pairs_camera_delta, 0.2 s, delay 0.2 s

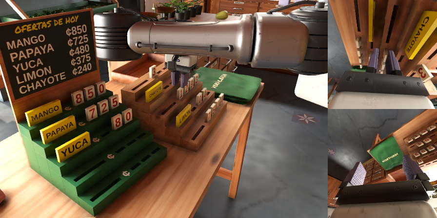R 461 -389 989, -1 87 49, -78 30 -54, 94. L 56 -94 953, -1 87 49, -87 -26 43, 22. Camera 573, 1 -87 -49

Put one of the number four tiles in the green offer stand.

R: position x=+0 y=+0 z=+0 rotation rx=+0.0 ry=+0.0 rz=+0.1 | L: position x=+69 y=-23 z=+71 rotation rx=-0.2 ry=-0.8 rz=-0.4
